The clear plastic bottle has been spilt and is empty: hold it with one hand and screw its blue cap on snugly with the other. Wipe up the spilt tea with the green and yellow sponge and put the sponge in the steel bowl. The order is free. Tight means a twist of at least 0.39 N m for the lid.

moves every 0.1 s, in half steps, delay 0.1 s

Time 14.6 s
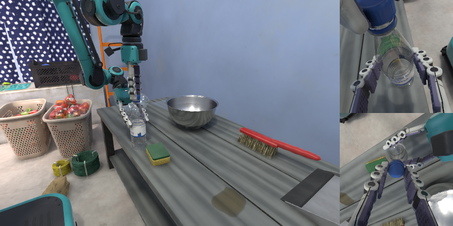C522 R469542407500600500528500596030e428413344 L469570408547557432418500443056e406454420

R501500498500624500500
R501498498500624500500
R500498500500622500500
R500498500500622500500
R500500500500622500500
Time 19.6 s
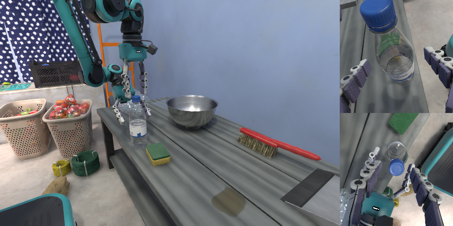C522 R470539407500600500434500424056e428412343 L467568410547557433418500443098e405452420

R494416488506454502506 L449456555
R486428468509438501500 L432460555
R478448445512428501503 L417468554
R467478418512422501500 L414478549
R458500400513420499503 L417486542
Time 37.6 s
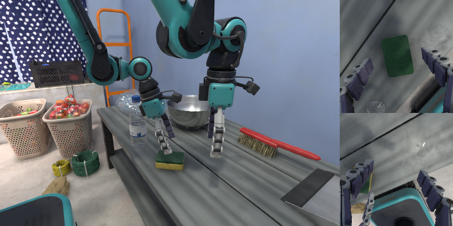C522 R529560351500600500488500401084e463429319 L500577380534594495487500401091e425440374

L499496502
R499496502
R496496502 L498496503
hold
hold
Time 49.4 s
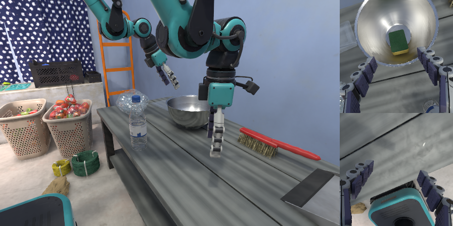C522 R529560351500600500488500401084e463429319 L502542447545586526549501413078e409420396

done
